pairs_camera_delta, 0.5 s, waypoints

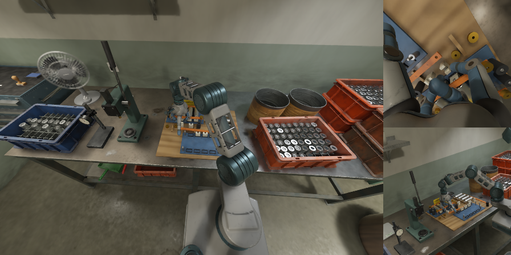R -75 -48 883, 0 64 77, 2 -77 64, 84, tips 0 -126 136, 22 0 158, 0 -24 99, -22 0 158. Base. Head 4 50. Camera 1544, 0 -64 -77

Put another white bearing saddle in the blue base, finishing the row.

position x=+7 y=+10 z=+13 rotation rx=+0.0 ry=+0.0 rz=-0.1 grip=-1 thumb thumb_x=+0 thumb_y=+0 thumb_z=+0 index index_x=+1 index_y=+0 index_z=+0 middle middle_x=+0 middle_y=+0 middle_z=+1 ring ring_x=+0 ring_y=+0 ring_z=+0 | base forward=+0 left=+0 turn_left=+0.0
